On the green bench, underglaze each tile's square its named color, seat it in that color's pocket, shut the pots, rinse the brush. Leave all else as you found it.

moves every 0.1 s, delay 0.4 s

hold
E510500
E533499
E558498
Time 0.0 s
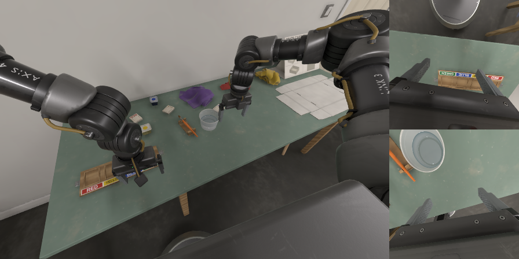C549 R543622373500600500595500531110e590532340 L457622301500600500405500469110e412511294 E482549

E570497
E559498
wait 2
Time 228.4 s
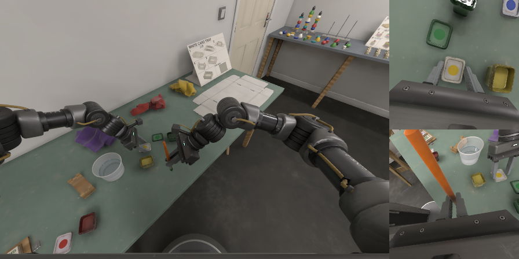C548 R474625317429568480473501596010e583586320 L436659359540591514533500405050e376566305 E500548

hold
L500489500
L500477499
L499469496
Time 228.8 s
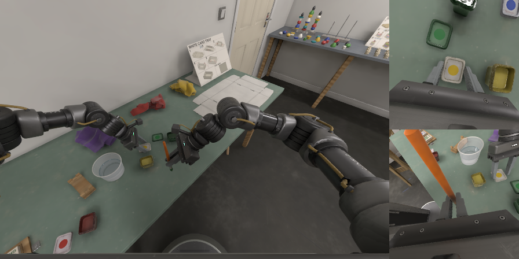C548 R474625317429568480473501596010e583586320 L436659359540591514533500405050e376566305 E500548

L498470488
L493476473500499500500e479483483
L489485458
L486490448499499499500
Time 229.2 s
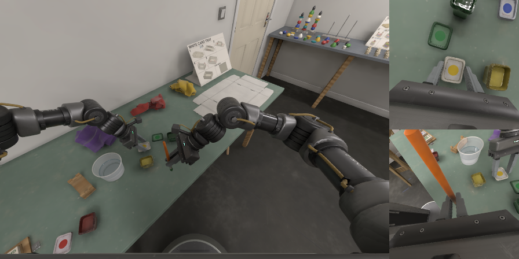C548 R474625316429567480473501596010e583586320 L436653359540591514533501405050e374562304 E500548

L485492446499498499500
L488493454
L492495465
L496497481
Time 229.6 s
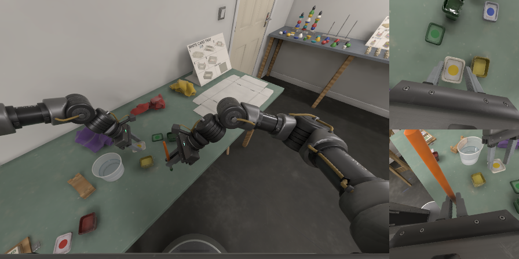C548 R474626316429567480473501596010e583586320 L433645347539591515534501406050e363557294 E500548

hold
hold
hold
L500500500
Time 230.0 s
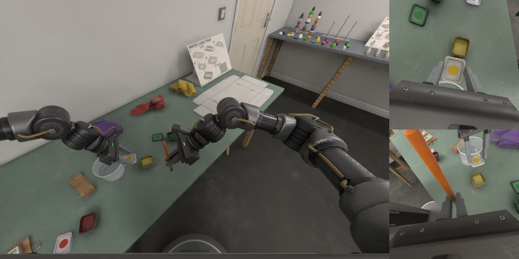C548 R474625317429568480473500596010e583586320 L428642330540590515535500407050e355557284 E500548

hold
hold
L511502505498500501500
L523505511495499502500
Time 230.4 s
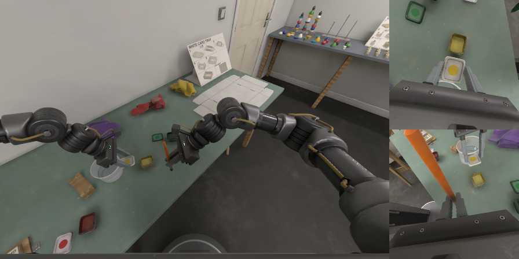C548 R474626317429568480473501596010e583586320 L428642329540590515535500406050e355557283 E500548

L532506515493500503500
L534506515493500504500e536498542
L532506514493500503500e536498538
L526507511494500503500
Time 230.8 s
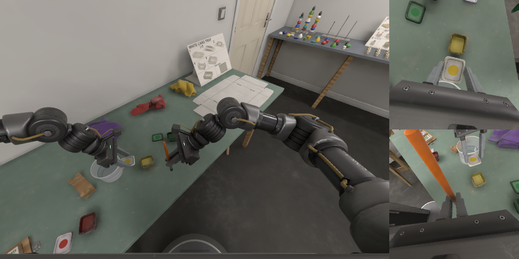C548 R474625317429568480473500596010e584586320 L431643331539591513535498407050e359557289 E500548

L515508505
L505510500
L499509497
L498506496
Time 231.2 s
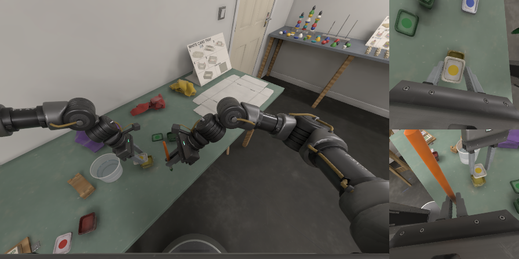C548 R474625316429567480473501596010e583586320 L443645336535594504536490407050e372557304 E500548

L498502496
L498501496
L499501497502500499500
L500502499505500498500
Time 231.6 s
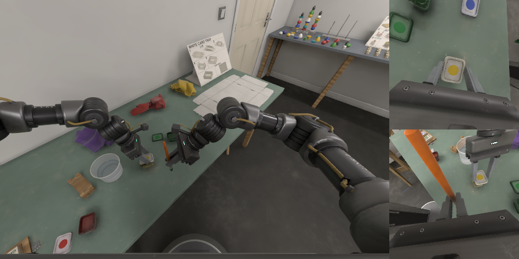C548 R474625317429568480473500596010e583586320 L446649337534594502536489407050e374559305 E500548

L500502500507500497500
L500502499507499497500
L500502499507499497500
L500502500506500497500
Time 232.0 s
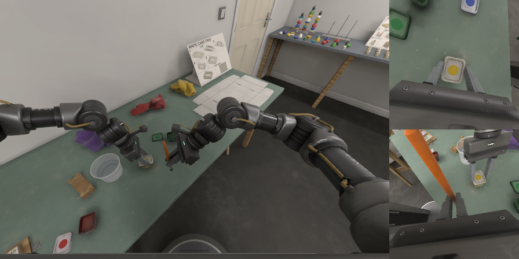C548 R474625317429567480473501596010e583586320 L445650335535594504536491407050e372560303 E500548

L500502500504500498500
hold
hold
L500505500
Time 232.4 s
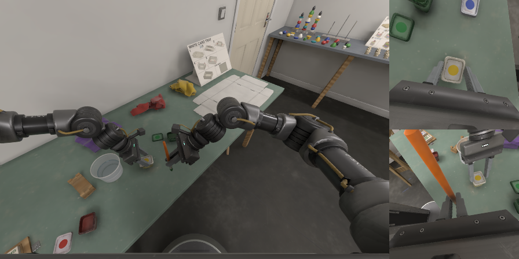C548 R474625317429567480473501596010e583586320 L445651335539591514536499407050e368562299 E500548

L500508500
L500511500
L500514500
hold
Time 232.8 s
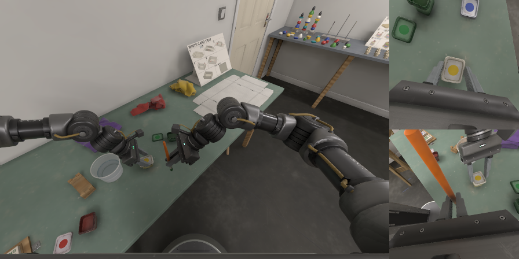C548 R474625317429568480473500596010e583586320 L445651335540590516536500407050e367563298 E500548

L499510499
hold
hold
L500505499
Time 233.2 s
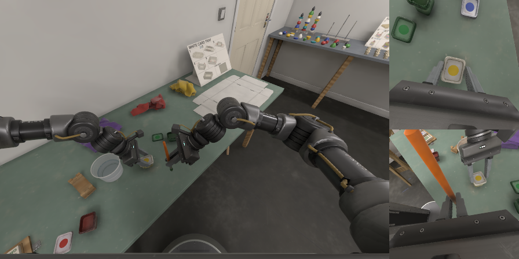C548 R474625317429568480473500596010e583586321 L445652336540590516536501407050e367564299 E500548

L500501499499500501510
hold
L500500500
hold
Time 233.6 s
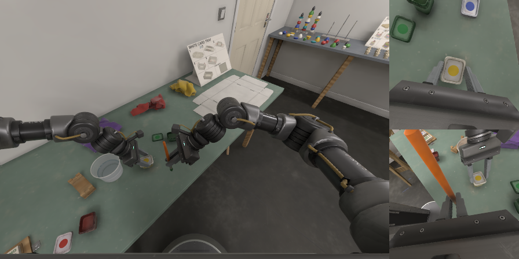C548 R474625317429567480473500596010e583586320 L445652336541590516536500407050e367564299 E500548

hold
L500498500
L500497500500500500460
L500498500500500500460
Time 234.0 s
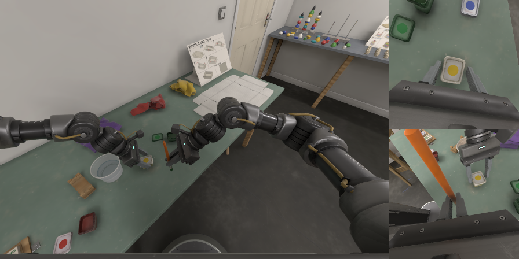C548 R474625317429568480473501596010e583586320 L445652335540590516536500407060e368564298 E500548

L500499499500500500460
L500500499500500500460
L500499500500500500490
L499494500500500500490
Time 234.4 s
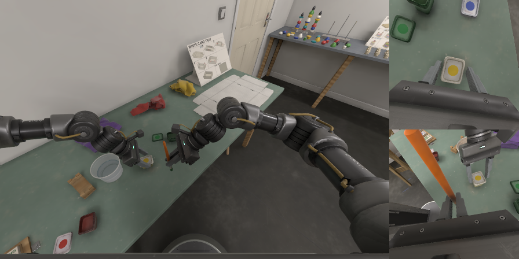C548 R474625317429568480473501596010e583586320 L445651335540590516536500407056e367563298 E500548

L497489499500500500490
L492489496
L488493495
L490497496
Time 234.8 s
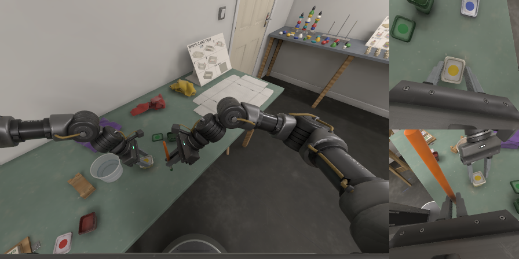C548 R474625317429568480473501596010e583586320 L445651335540590515536500407050e367563298 E500548

hold
hold
hold
hold
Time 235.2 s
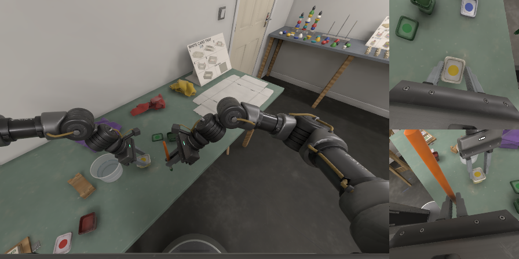C548 R474625317429567480473500596010e583586320 L442647334540590516536500407050e364561295 E500548

hold
hold
hold
L500487500
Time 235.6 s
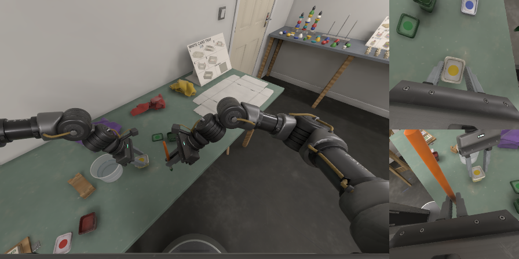C548 R474625316429567480473501596010e583586320 L441647334540590515536500407050e364561295 E500548

L500474500e499481500
L500461500
L498458498
L485459493500498500500
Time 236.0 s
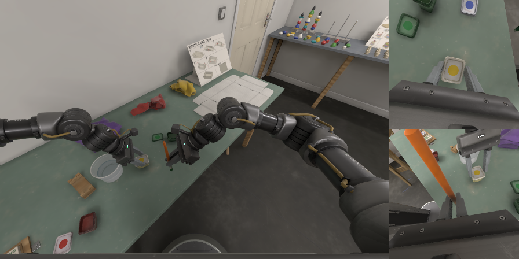C548 R474625317429568480473501596010e583586320 L441647334540590515536500407050e364560295 E500548

L470466486500496500500
L454479478500495500500
L445491473500494500500
L441499472500493500500
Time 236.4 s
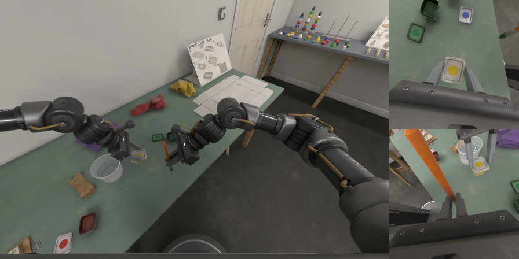C548 R474626317429567480473501596010e583586320 L440632333540590516537500407050e361550291 E500548

L442501472499493500500
L442502473500493500500
L442503473500493501500
L442504473500493501500
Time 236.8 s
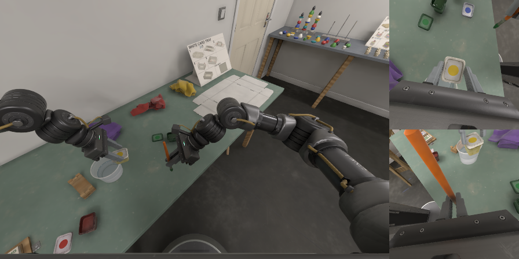C548 R474626317429567480473501596010e583586320 L422625324538590519544500410050e348550269 E500548

L441505472499493500500
L441507472499493500500e499512446
L442508472500493500500e501514451
L442509473500493501500
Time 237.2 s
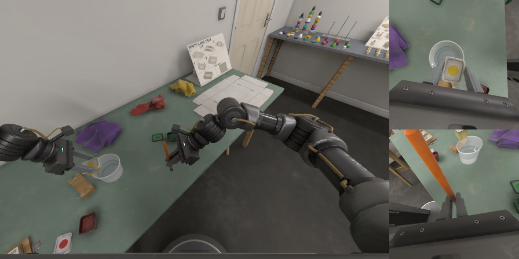C548 R474626317429567480473501596010e583586320 L398626313536590523553501415050e341553243 E500548

L442510473500493501500
L443512473499493501500
L443513473500493500500
L442514473500493500500e503502482
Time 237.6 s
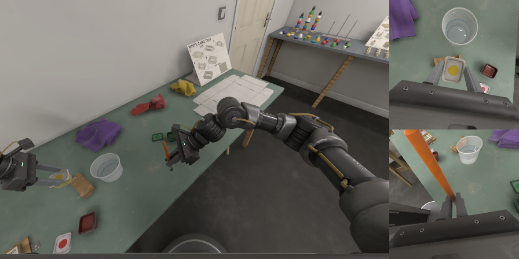C548 R474625317429567480473501596010e583586320 L374628302534590526561500421050e341558222 E500548

L444515474500493501500e502502488
L450518477499493501500e502501495
L460523482500495501500
L476527490500497501500
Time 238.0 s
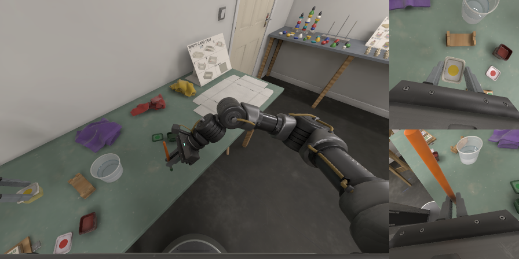C548 R474626317429567480473501596010e583586320 L350633291532590529568500427050e343559211 E500548

L491529496
L499524500
L501517500
L501508500
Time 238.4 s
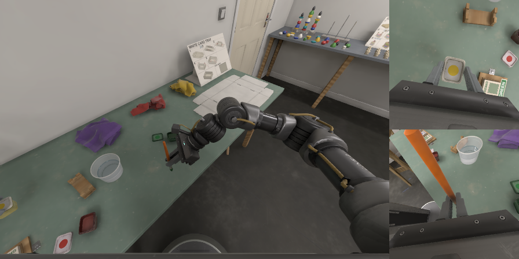C548 R474625317429568480473500596010e583586320 L331642282529590532574500433050e343559211 E500548

L501503500500500500520
hold
hold
L500499500
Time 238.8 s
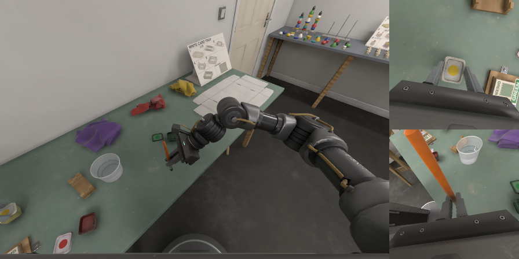C548 R474625317429568480473501596010e583586320 L330651281528591532574500433050e342559213 E500548

hold
hold
hold
hold
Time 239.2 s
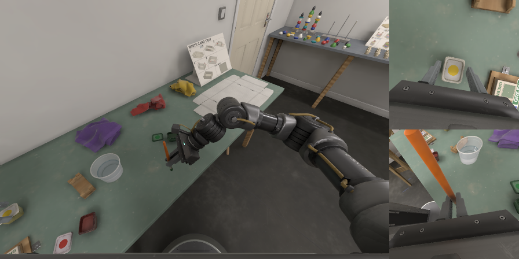C548 R474625317429568480473501596010e583586320 L330651281528591532574500433070e342559213 E500548

R516498504500505500500 L500485499
R533496508500511499500 L503472500500500500504e502499490
R552493511500517499500 L518468506500501500500e503500489
R563492513500520498500 L536474513500503500500e501502494
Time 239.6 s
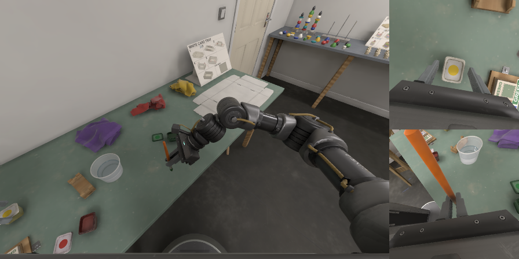C548 R474625317429568480473501596010e583586320 L330651281528591532574500433070e342559213 E500548

R567492516500522498500 L551483520500504500500e499503500
R567492517500522498500 L558489525500505500500e498502507
R566493516500522498500 L561493526500505500500e496501515
R567492515500522498500 L562493526500505500500e495498522
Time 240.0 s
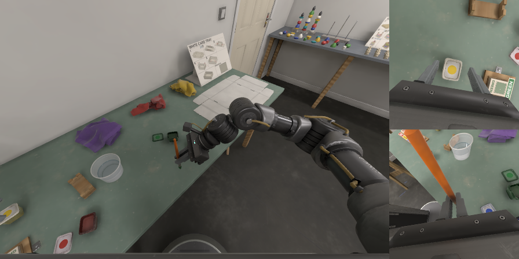C548 R489623320428569493491501600010e602585314 L334641283529590532574500433074e343559209 E500548

R569492516500522498500 L564493527500504499500e495497528
R569492516499522498500 L564494526500505499500
R569492516499522498500 L564495527500505499500
R568492515499522498500 L562497526500505500500
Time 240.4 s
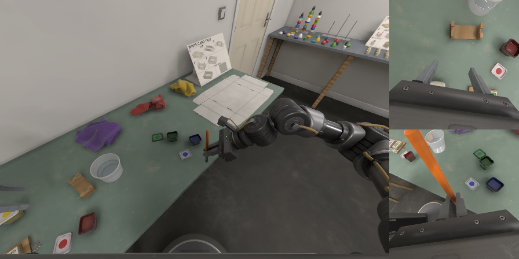C548 R516620327431570515522500598010e626580300 L358637293530591529569501428074e342560214 E500548

R568492515499522498500 L562498527500505500500
R568492514499522499500 L563498526500505499500
R559494512499519499500 L563499526501505499500
R547495510499515499500 L563501526501505500500
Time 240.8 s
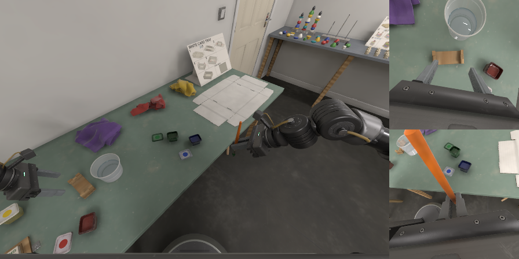C548 R544617333440572535551500586010e643573283 L383635304532591527564500423074e340556232 E500548

R526497506500509499500 L563502527500505500500e526489576
L562503527500504499500e532489574
L562504527500504500500
L562505526500505500500
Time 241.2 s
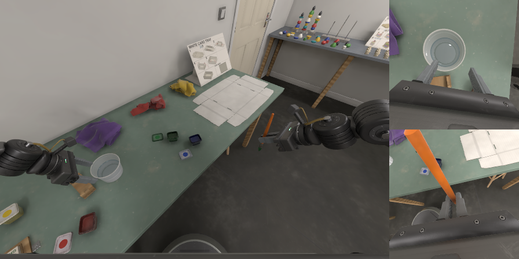C548 R570614338454574549573501568010e652566268 L409634314534591525559500419074e344553260 E500548

L563505526500505500500
L562507525500505500500
L562508525501505500500e555504550
L561509526501505499500e556504544
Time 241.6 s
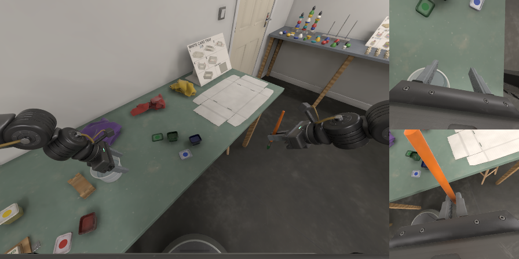C548 R574613339457574551577500564010e653565266 L435635325535591522554500416074e360550290 E500548

L561509526501505499500
L560509525500504500500
L552507522500503500500
L540506516500503500500
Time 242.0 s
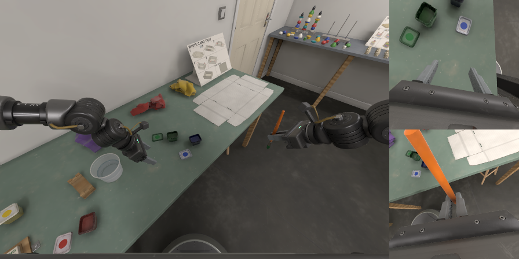C548 R574614339457574551576500564010e653566267 L460639336536591520547500412074e382552311 E500548

L522503510
L507501503
hold
hold
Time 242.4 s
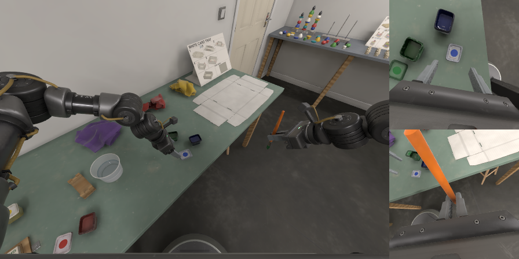C548 R574614339457574551576500564010e652566266 L483642345538591517542500409074e402555322 E500548

hold
hold
hold
hold
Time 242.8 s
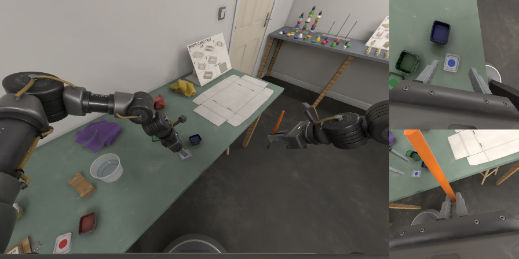C548 R574613339457574551576500564010e653566267 L487643347538591517541500409074e405555322 E500548

L499500500
L498500500
hold
hold
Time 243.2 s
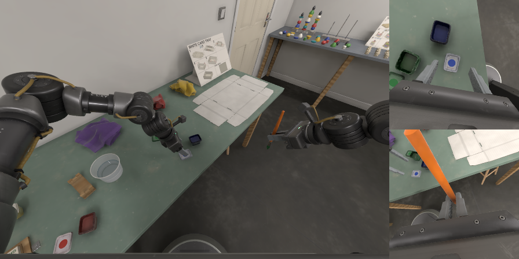C548 R574614339457574551576500564010e653566267 L486643347538591517541500409074e404555322 E500548

hold
L503513502
L506527504500499499500
L506533505
